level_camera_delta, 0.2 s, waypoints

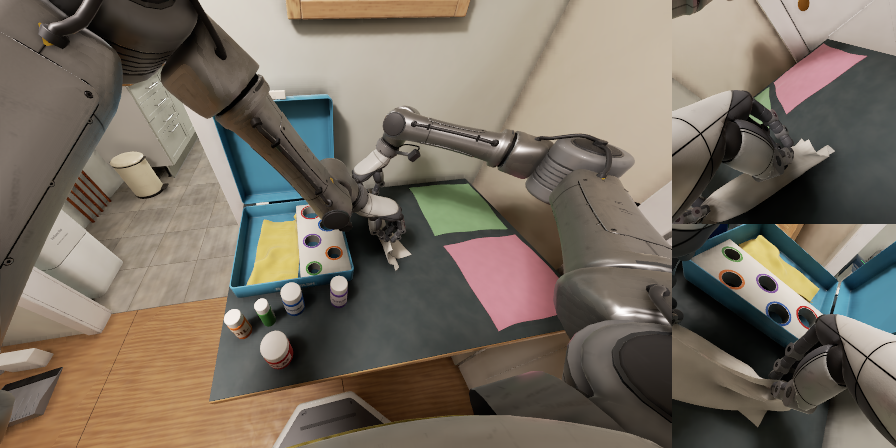R 104 452 552, 17 99 3, -97 17 -16, 0, tips 17 40 133, 26 53 135, 8 56 137, -11 51 131. L 130 452 384, 16 99 3, -97 16 -17, 0, tips 20 -54 129, 24 -70 134, 6 -47 133, -11 -57 131. Base. Head -12 46. Camera 542, 0 72 69, 100 0 0

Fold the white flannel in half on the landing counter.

R490512499501500496500t502518493i496489495m498490495 L490513498501500496500t499494497i499504500m500502499 B500500500
